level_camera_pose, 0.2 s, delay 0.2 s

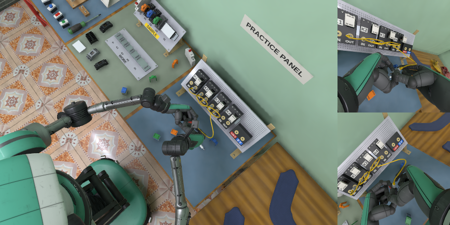R 94 964 252, -8 66 74, 83 46 -32, 12, tips 18 28 107, 18 66 108, 6 44 74, -10 40 66, -22 39 59. L 92 975 244, 44 42 -79, -78 -26 -57, 0, tips 18 -37 106, 19 -56 107, 6 -45 63, -10 -43 56, -22 -41 51. Base. Camera 1125, 0 95 30, 100 0 0
R524741313492566574583546468012t500500500i500500500m500500500r500500500l500500500 L523744311544542421422474443000t500500500i500500500m500500500r500500500l500500500 B500500500

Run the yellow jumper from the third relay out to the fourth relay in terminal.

R524741313492566575583546468005t500505500i500495500m500500499r500500499 L523744311544542421422474443001t501494497i501506497l501501501
